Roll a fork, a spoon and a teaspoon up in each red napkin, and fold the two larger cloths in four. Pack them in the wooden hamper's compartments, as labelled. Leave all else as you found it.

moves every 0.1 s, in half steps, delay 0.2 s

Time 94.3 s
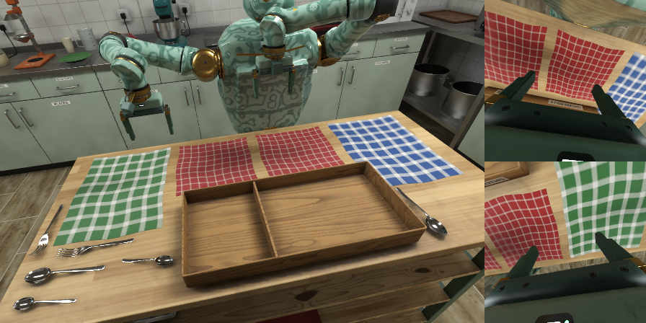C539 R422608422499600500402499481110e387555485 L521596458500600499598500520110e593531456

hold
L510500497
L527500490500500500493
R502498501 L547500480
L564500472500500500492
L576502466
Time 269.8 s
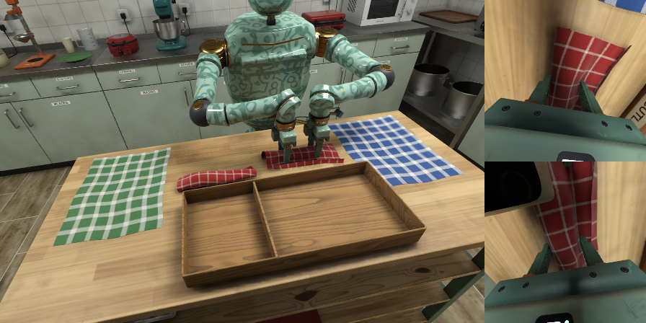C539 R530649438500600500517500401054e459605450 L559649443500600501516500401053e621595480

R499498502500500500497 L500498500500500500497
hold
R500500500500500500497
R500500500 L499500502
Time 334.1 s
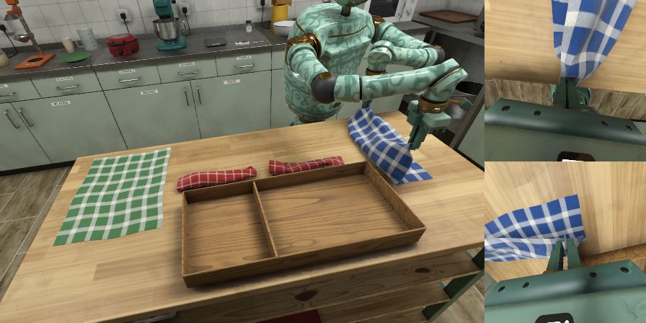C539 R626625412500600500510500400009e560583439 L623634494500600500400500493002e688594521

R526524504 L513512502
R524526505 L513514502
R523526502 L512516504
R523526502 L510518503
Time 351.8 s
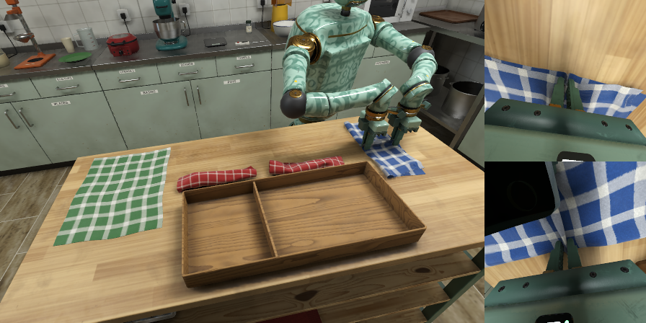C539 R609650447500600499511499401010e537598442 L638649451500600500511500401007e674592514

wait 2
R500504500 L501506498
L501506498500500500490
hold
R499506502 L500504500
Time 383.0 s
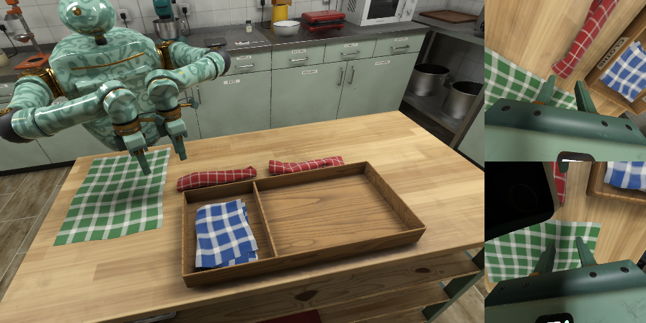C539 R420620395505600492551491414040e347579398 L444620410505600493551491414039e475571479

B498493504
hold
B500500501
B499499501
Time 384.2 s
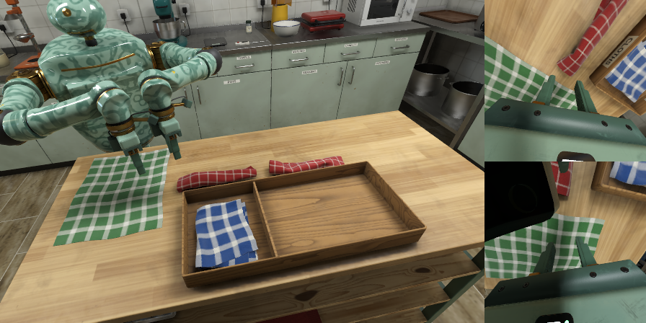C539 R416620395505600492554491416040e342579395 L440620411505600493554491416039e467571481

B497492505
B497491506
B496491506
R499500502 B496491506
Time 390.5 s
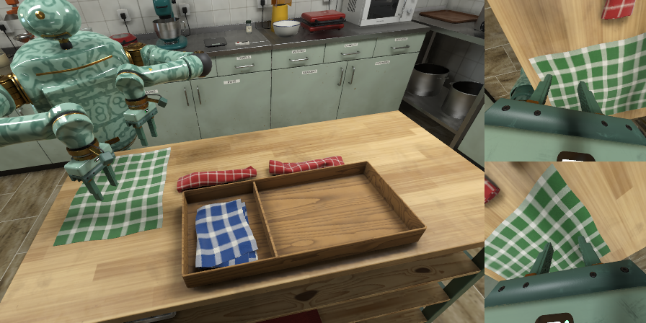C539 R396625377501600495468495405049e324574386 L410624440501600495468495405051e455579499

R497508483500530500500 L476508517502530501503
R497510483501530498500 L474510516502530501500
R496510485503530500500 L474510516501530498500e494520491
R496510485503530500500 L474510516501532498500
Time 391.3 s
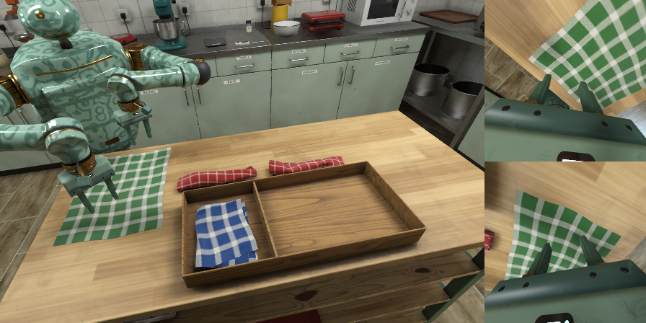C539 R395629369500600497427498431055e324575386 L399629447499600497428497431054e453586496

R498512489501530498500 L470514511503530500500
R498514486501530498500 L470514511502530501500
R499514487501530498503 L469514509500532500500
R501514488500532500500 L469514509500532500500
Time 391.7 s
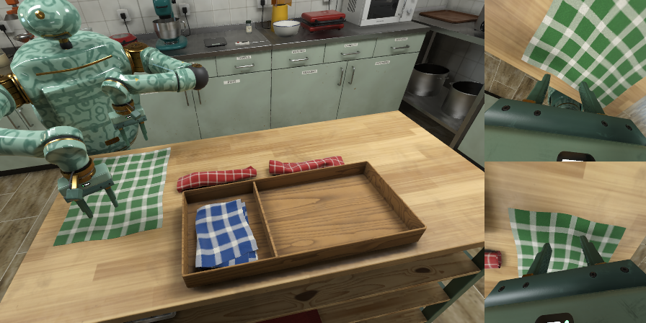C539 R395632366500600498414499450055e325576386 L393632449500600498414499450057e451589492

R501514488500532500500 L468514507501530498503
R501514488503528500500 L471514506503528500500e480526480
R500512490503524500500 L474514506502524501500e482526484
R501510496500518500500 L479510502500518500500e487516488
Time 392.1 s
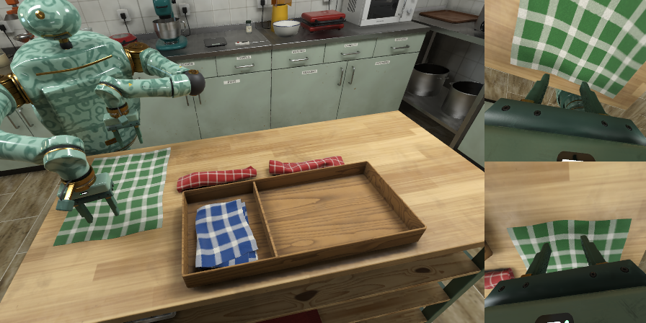C539 R395636363500600499404499472058e327577387 L386635451500600499404500472060e447593488

R500506497500514500500 L484506501500514500500
R500502497
hold
hold
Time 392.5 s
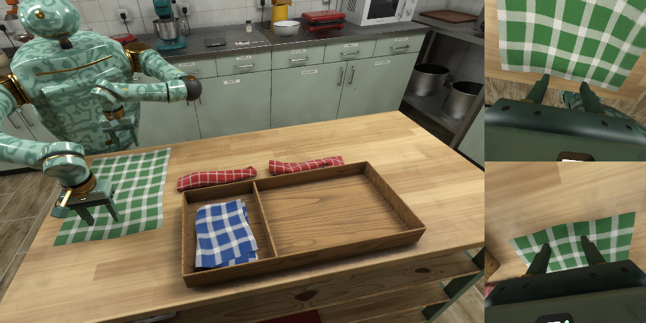C539 R395638362500600500401500485058e328578387 L382637451500600500401500485060e444597485

R499498502
L499500502
R499506502 L499508502
R497514500 L498516499500502500500
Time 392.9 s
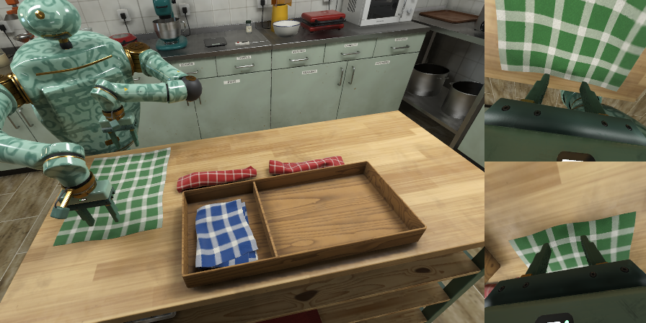C539 R395638362500600500401500485058e328578387 L382637451500600500401500484060e444597485

R496524502500502500500 L500524497
R496530502 L500530497
R494534501497502500500 L498534499
R494534501 L498534499498502499500
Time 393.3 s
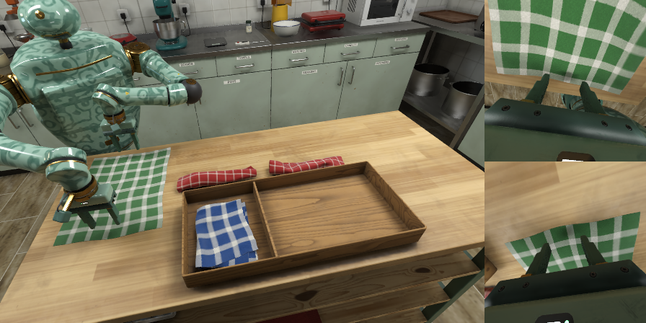C539 R395642362500600500401500485058e328580387 L382642451500600500401500485060e444600486

R497526500 L498528499
R499518502 L498520499
R499508502
hold
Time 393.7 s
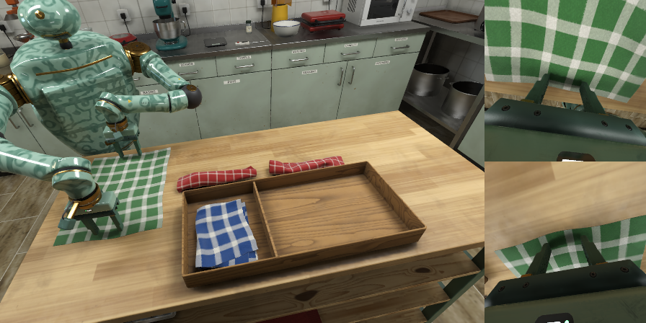C539 R394649362499600499401499486058e327584387 L382649450500600500401500486060e442606488

L500498500
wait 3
R499500502 L499500502
R499504502 L499504502
R499506502 L499506502
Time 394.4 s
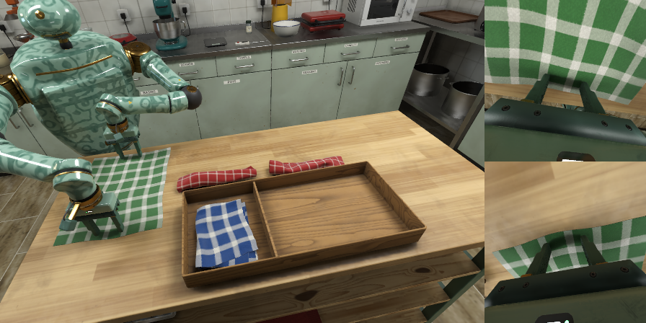C539 R394650362499600499401499486058e327584387 L382649450500600500401500486060e442608488

R499508502 L500506500
R500510500 L500508500
hold
R499508502 L500506500
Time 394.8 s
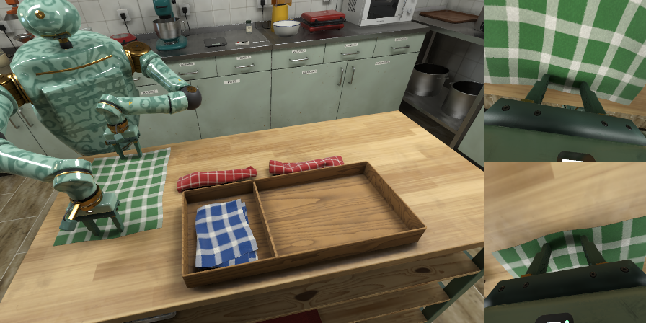C539 R394650362500600499401499486058e327585387 L382650450501600500401501486060e442608488

hold
hold
hold
R500508500502500501500
hold
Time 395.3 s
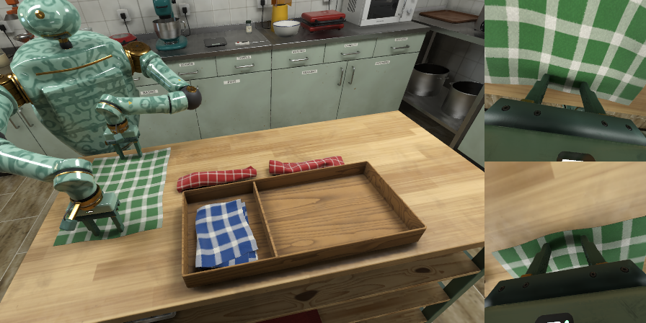C539 R394650362499600499401499486058e327585387 L382650450501600500401501486060e442608488

R499508502502500501495 L500506500500500500493
hold
L500504500500500500490
hold
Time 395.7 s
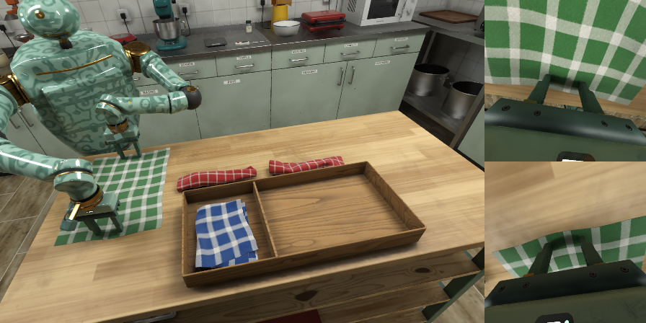C539 R394650362499600499401499486054e327585387 L382650450501600500401501486053e442608488

L500506500500500500510
hold
hold
hold
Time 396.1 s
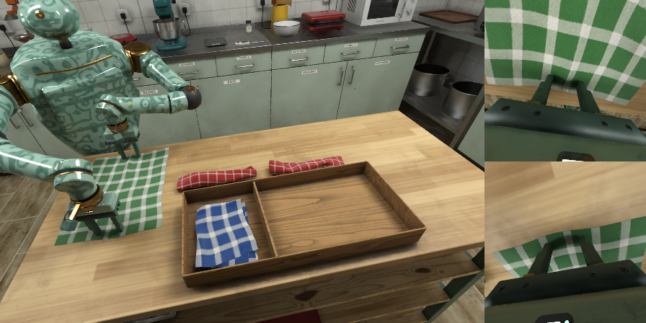C539 R394650362499600499401499486053e327585387 L382650450501600500401501486055e442608488

R498510499500500500495 L500506500500500500493
hold
R497508500
hold
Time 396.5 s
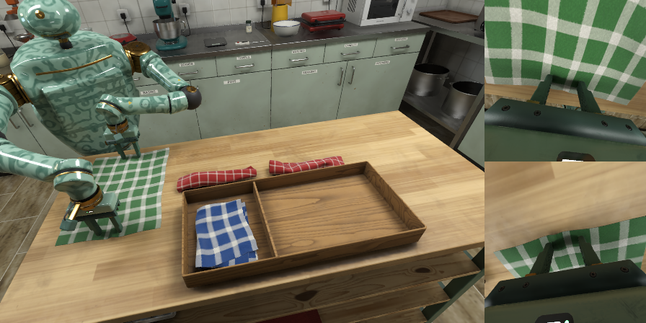C539 R394650362499600499401499486049e327585387 L382650450501600500401501486048e442608488

R499508502502500501495 L500506500500500500495
hold
R500510500
hold
R497508500502500501494 L502506501500500500495
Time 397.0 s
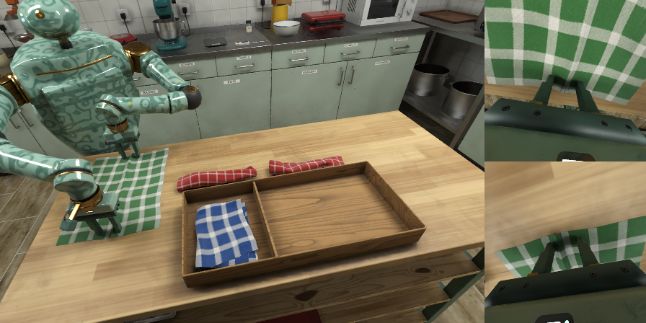C539 R394650362499600499401499486044e327585387 L382650450501600500401501486044e442608488

hold
hold
hold
R498510499499500502495 L499506502503500500495
hold
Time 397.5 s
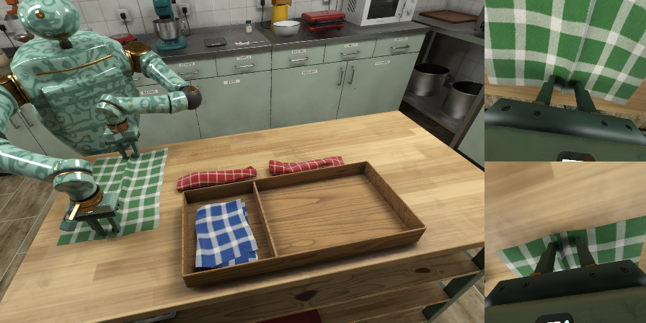C539 R394650362499600499401499486038e327585387 L382650450501600499401501486039e442608488

R497508500 L500508500500500500500
hold
R500508500502500501495 L500506500500500500495
hold
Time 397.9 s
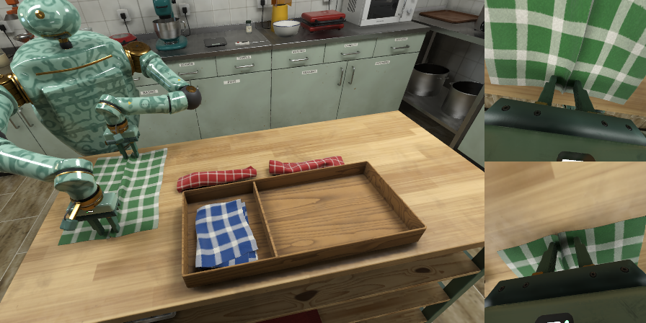C539 R394650362499600499401499486033e327585387 L382650450501600500401501486034e442608488

R497510500
hold
R497508500502500501495 L500506500500500500494
hold
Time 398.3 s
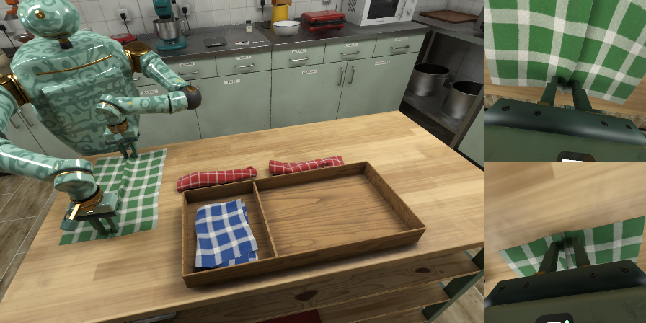C539 R394650362499600499401499486028e327585387 L382650450501600500401501486029e442608488

R498510499
hold
R497510500500500500495 L500506500500500500495
hold
R497508500
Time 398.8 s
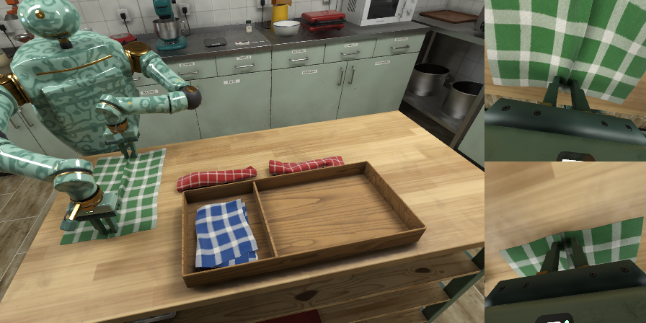C539 R394650362499600499401499486024e328585387 L382650450501600500401501486023e442608488

hold
R498510499500500503493 L502508501500500500494
hold
L499506502
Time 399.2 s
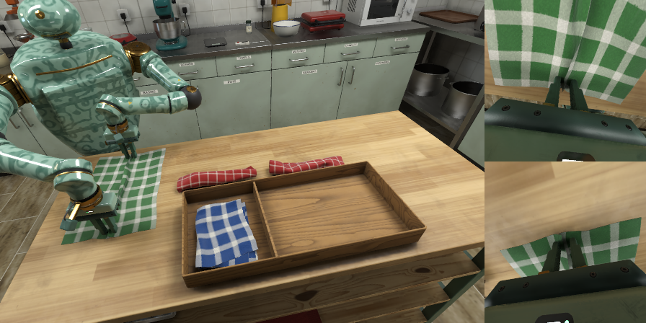C539 R394650362499600499401499486019e327585387 L382650450501600500401501486019e442608488

R497508500
R497508500500500500497 L499506502501500498496
R498510499500500500497
L500506503502500501500
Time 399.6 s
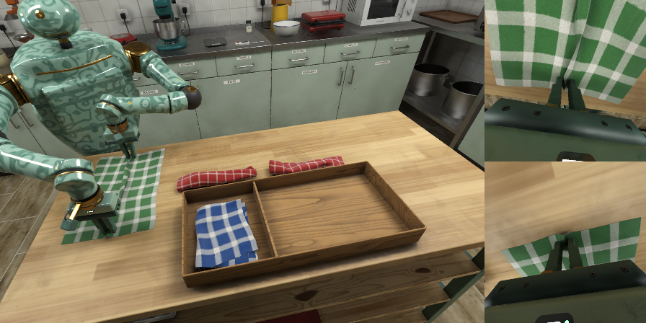C539 R394650362499600499401499486013e328585387 L382650450501600499401501486013e442608488

R498508499
R498508499502500501496 L500508500500500500497
hold
R496510499500500500504 L500506503502502501504
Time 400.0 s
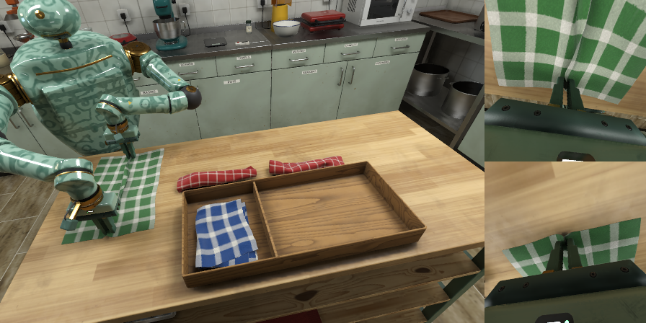C539 R394650362499600499401499486010e327585387 L382650450501600500401501486009e442608488

hold
R498508499500502503495 L499506502501500498495
R498508499
hold
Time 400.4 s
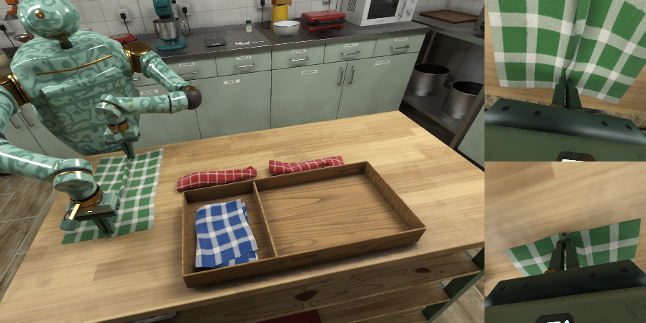C539 R394650362500600499401499486006e327585387 L382650450500600500401500487004e442608488

hold
R498510499
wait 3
R498502499 L502500501502500501500
R498494499501498498500 L502492501
R500482500 L502480501500500503500
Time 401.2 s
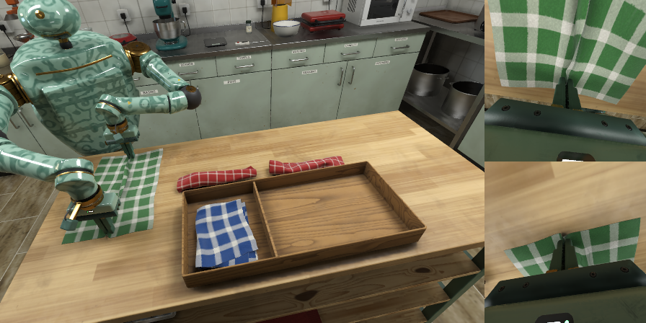C539 R394650362499600499401498486003e328585388 L382650450501600500401501486002e442607488

R503468502501500498500 L503468502
R506462502 L505464504
R509460501498500499500 L508462503502498501500
R510460503 L512460501
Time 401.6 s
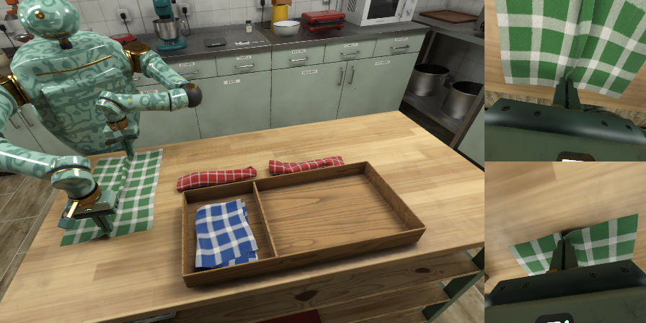C539 R394646362500600500401500486003e327583387 L382646450500600500401500486002e443604487

R510460503498500499500 L513460502
R513462502496500499500 L514462505
R516462502 L515462503
R516462504497500500500 L515462503e511472505
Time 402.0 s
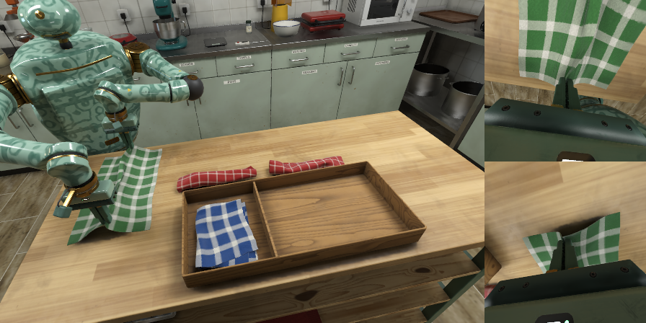C539 R397638363500600499401500486003e328579388 L385637450499600500401499486002e446596487

R515460503496500499500 L515462503e510472507
R515460503 L515460503e510468507
R512460504497500498500 L513460502
R512462504496500499500 L513460502
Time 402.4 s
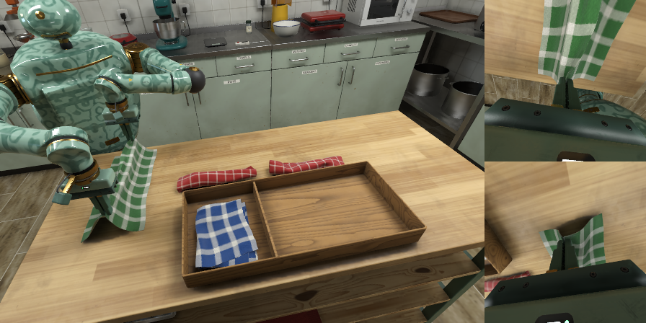C539 R400629363501600496401500486003e332574390 L388629451499600500401499486002e448589489

R512462501 L513460502
R510464503497500500500 L510464503
R509468501496500499500 L509470501
R506474502 L506476502
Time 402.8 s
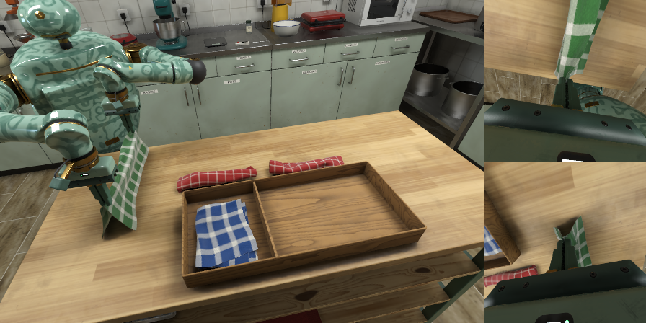C539 R403621363501600494401500485003e335570392 L391620451499600500401499486002e450581490

R504482501 L503482502
R502490501 L502490501
hold
hold
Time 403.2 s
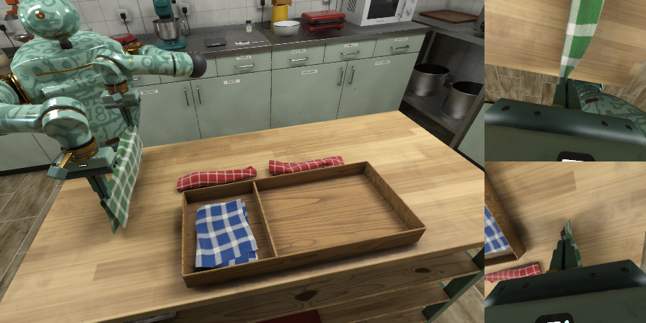C539 R405615364501600492401500486003e337567394 L393614452499600501401499486002e451576492

hold
hold
hold
hold
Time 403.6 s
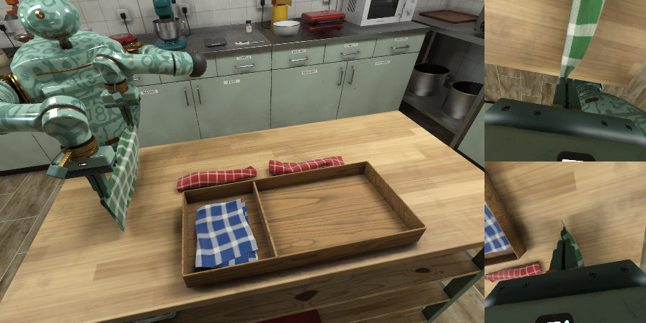C539 R405615364501600492401500485003e337567394 L393614451499600501401499486002e451576492

hold
hold
hold
hold
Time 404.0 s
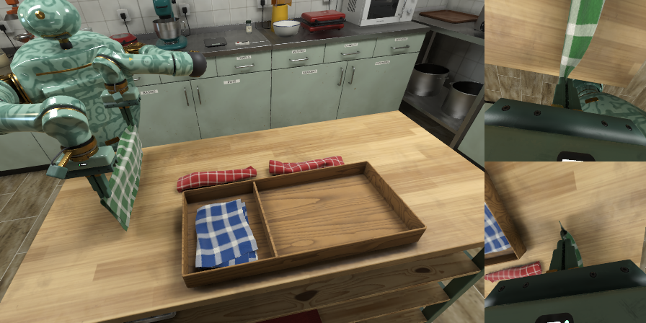C539 R405615364501600492401500485003e337567394 L393614451499600501401499486002e451576492

hold
hold
hold
hold
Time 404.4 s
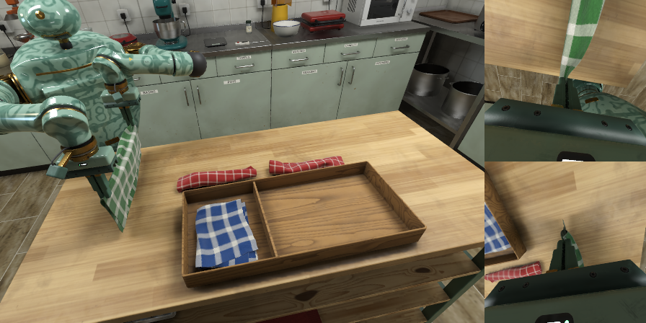C539 R405615364501600492401500485003e337567394 L393614451499600501401499486002e451576492

hold
hold
hold
hold
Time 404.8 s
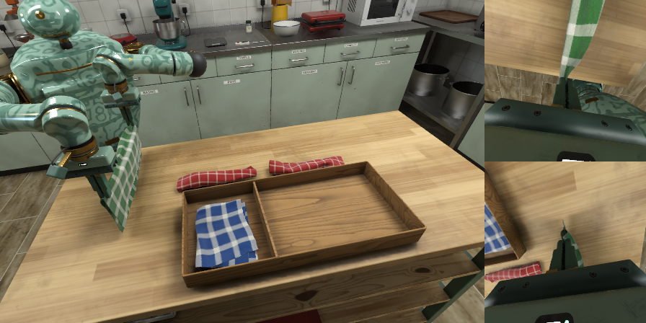C539 R405615364501600492401500485003e337567394 L393614451499600501401499486002e451576492

hold
hold
hold
hold
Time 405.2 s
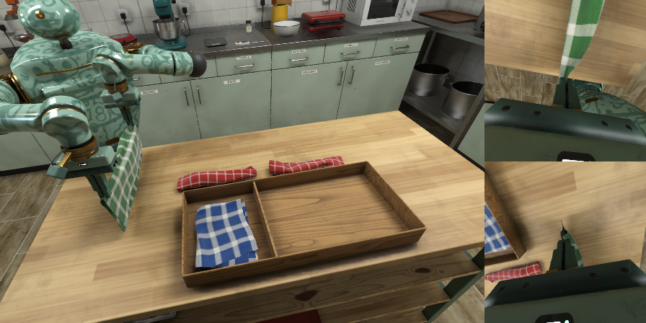C539 R405615364501600492401500485003e337567394 L393614451499600501401499486002e451576492

hold
hold
R497504500500500497500 L497502500500500497500
R494508501501500496500 L494508501499500494500
R488512499503500492500 L488514499500500493500
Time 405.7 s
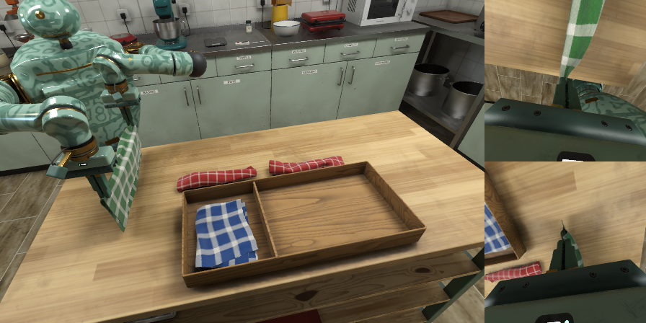C539 R405615364501600492401500485003e337567394 L393614451499600501401499486002e451576492

R486516499504500491500 L486516499501500491500
R480516498504500491500 L481516499503500490500
R477514498506500492500 L477516498501500491500
R472512497506500492500 L472514497501500491500
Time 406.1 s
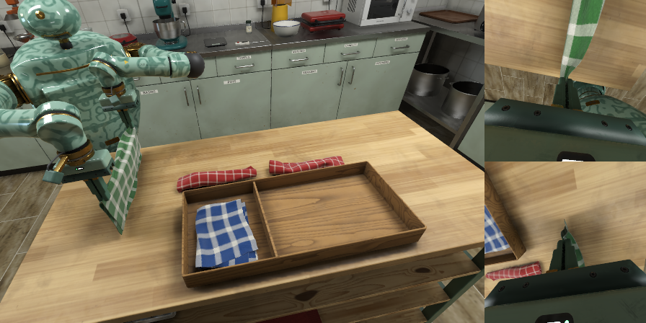C539 R403618363506600493401505485003e331569390 L391617451504600501401504486002e449576488

R472514497503500492500 L472514497501500491500
R472514497506500492500 L472514497501500491500
R475514497507500493500 L474514498501500491500
R475514497507500493500 L475514497501500491500e469502471
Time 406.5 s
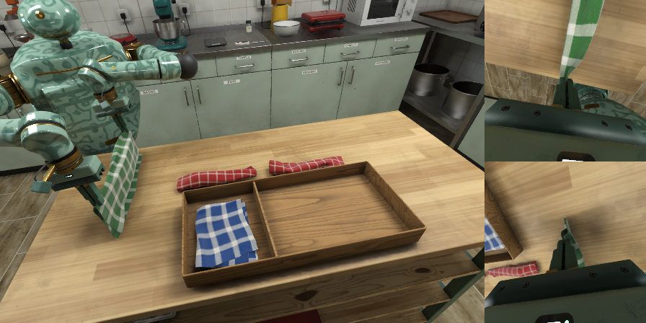C539 R398621363513599497402512485002e321571385 L385621450511599502402512486002e443574482

R474514498507500493500 L475516497501500491500
R475514497506500492500 L474516498501500491500
R475516497503500492500 L475516497500500493500
R475518497502500494500 L477518498500500493500
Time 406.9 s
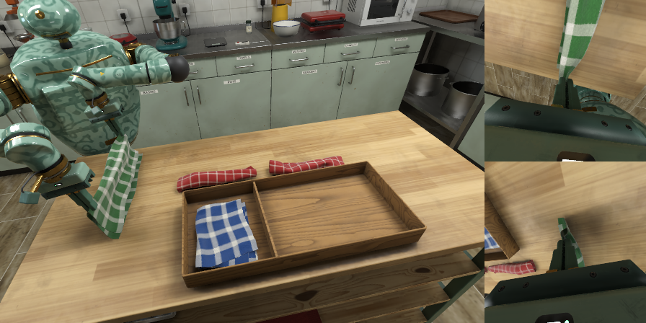C539 R392625362518598502403518486002e313574382 L380624450518598504403518486002e437574475

R475518497502500494500 L476518500500500493500
R475518497502500494500 L477518498502500494500
R477518498501500491500 L475518497502500494500
R478520499 L477520498502500494500
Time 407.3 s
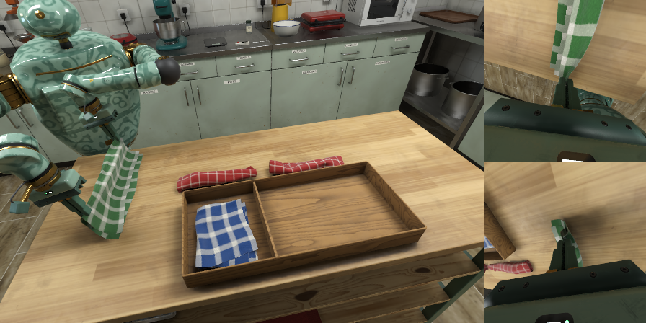C539 R387629361523597504404523487002e305578380 L374628449524597504404524486002e430573470

R477520498502500494500e468508497 L477520498499500494500
R480520498502500494500 L478520499499500494500
R480520498502500494500 L478520499501500496500
R480522498501500496500 L478522499501500496500
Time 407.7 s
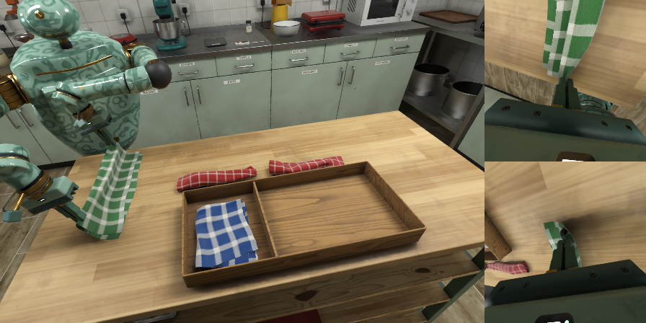C539 R382634360528596505405528487002e297581379 L369633448528596505405529487002e423575465

R480522498501500496500 L480522498501500496500
R480522498499500494500 L480522498501500496500
R481522499500500493500 L481524499501500496500
R481524499 L481526499
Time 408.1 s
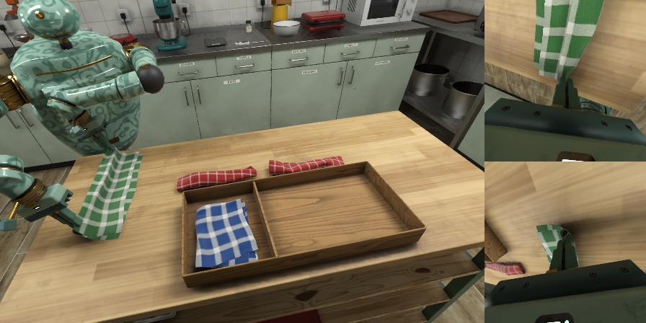C539 R377639360531595506406532487002e291584379 L365638447532595506406532487002e417577462

R482524497 L481524499
R484522498 L484522498
R486520499 L486522499e485526497
R490516500 L490518500e490522497
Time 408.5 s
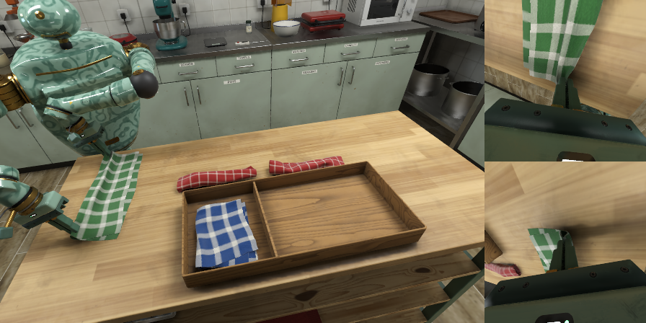C539 R373644359534594507407535487002e286587379 L360643447534594507407534487002e412581460

R493512500 L493512500e490514497
hold
R497506500
hold
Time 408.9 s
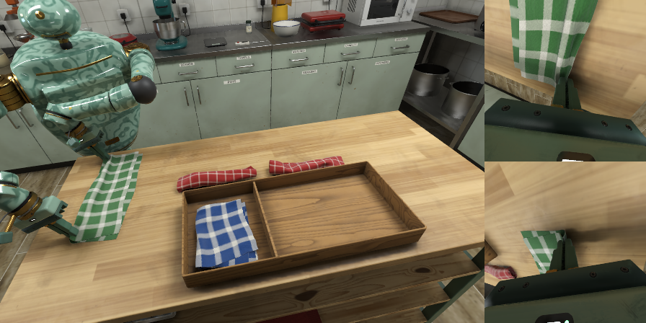C539 R371647359534594507407535487002e284589379 L358648446534594507407534487002e409585459

L500500503501500498500
hold
hold
L500498500
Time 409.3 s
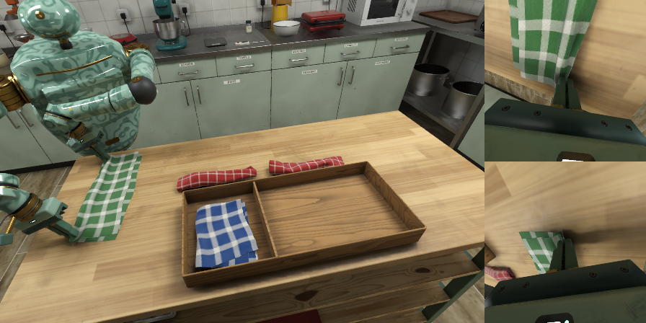C539 R371648359534594507407534487002e284589379 L358648446534594507407534487002e409585459

R500498500500500500510 L500498500500500500510
R500498500500500500508 L500498500500500500509
R500498500500500500519 L500498500499500502512
R499496502
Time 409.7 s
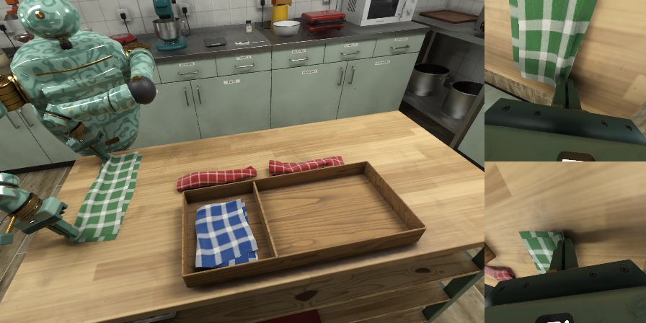C539 R371648359534594507407534487002e284589379 L358648446534594507407535487010e409585459

hold
hold
hold
hold
